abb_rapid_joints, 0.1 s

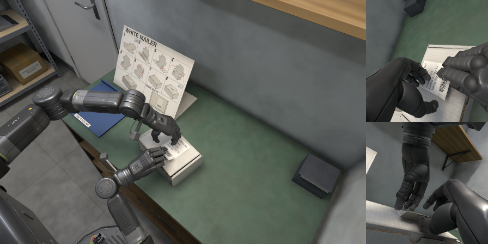R joints 32 9 -64 112 113 91 -102, 491 -34 119, 86 -16 -47, 41 -32 85, 7, tips 15 31 124, 15 61 125, 6 44 74, -10 40 65, -21 39 59. L joints 87 22 -76 88 75 -68 12, 533 -8 116, -2 6 -100, -61 79 6, 43, tips 15 -18 124, 21 -76 126, 4 -76 125, -12 -76 122, -28 -78 109. Torso joints 267. Base. Camera 221 -351 862, 46 38 -81, 63 -77 0
T_ROB_R: MoveAbsJ [32.0,8.6,-64.4,112.1,113.3,90.6,-102.0], vmax, fine, tool0;
T_ROB_R: g_MoveTo 6.8;
T_ROB_R: Set_thumb [14.8,30.9,124.4];
T_ROB_R: Set_index [15.5,61.5,125.1];
T_ROB_R: Set_middle [6.4,43.9,74.5];
T_ROB_R: Set_ring [-9.6,40.2,65.5];
T_ROB_R: Set_little [-21.4,38.8,59.3];
T_ROB_L: MoveAbsJ [86.9,22.3,-76.3,87.9,75.2,-68.5,12.2], vmax, fine, tool0;
T_ROB_L: g_MoveTo 43.2;
T_ROB_L: Set_thumb [14.7,-17.7,124.5];
T_ROB_L: Set_index [21.2,-76.2,125.5];
T_ROB_L: Set_middle [4.1,-75.5,125.4];
T_ROB_L: Set_ring [-12.4,-76.2,121.9];
T_ROB_L: Set_little [-27.7,-78.1,109.3];
Set_torso [267.1];
Set_base [0.0,0.0,0.0];

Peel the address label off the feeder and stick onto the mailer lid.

T_ROB_R: MoveAbsJ [32.0,8.6,-64.4,112.0,113.3,90.6,-101.9], vmax, fine, tool0;
T_ROB_R: g_MoveTo 6.4;
T_ROB_R: Set_thumb [14.9,31.2,124.5];
T_ROB_R: Set_index [15.4,61.5,125.1];
T_ROB_R: Set_middle [6.4,44.0,74.5];
T_ROB_R: Set_ring [-9.7,40.3,65.7];
T_ROB_R: Set_little [-21.1,38.9,58.5];
T_ROB_L: MoveAbsJ [85.0,24.5,-76.5,91.7,73.3,-66.6,13.8], vmax, fine, tool0;
T_ROB_L: Set_thumb [14.8,-18.5,124.5];
T_ROB_L: Set_index [21.2,-75.6,125.5];
T_ROB_L: Set_middle [4.2,-75.1,125.4];
T_ROB_L: Set_ring [-12.4,-75.7,121.9];
T_ROB_L: Set_little [-27.7,-77.8,109.2];
